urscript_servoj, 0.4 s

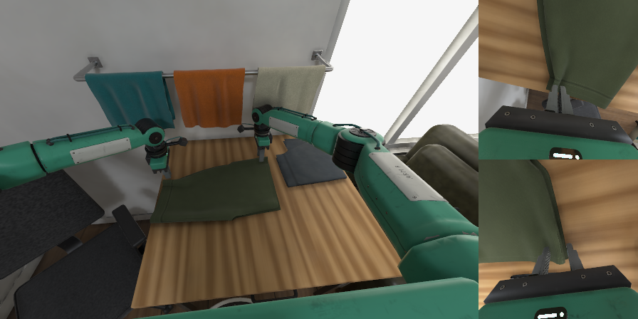R joints 76 16 -91 48 88 -84 -59, 739 -168 831, -15 0 -99, 99 0 -15, 34. L joints 83 40 -99 91 84 -77 -34, 630 225 878, 0 0 -100, -100 -8 0, 4. Torso joints 656. Base. Head -6 46. Camera 137 -7 1447, 69 -7 -72, -10 -99 0
servoj([1.3324, 0.2846, -1.5925, 0.8313, 1.5311, -1.4735, -1.0238]) # right
rq_move(176) # right
servoj([1.4547, 0.7063, -1.7266, 1.5889, 1.4707, -1.3381, -0.5917]) # left
rq_move(246) # left
set_torso([0.656])
set_base([0.000, 0.000, 0.0000])
set_head([-0.1003, 0.7994])

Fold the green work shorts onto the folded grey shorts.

servoj([1.3427, 0.3014, -1.6062, 0.8719, 1.4983, -1.4081, -0.9946]) # right
servoj([1.4666, 0.7018, -1.7172, 1.6281, 1.4733, -1.3598, -0.5008]) # left
rq_move(232) # left
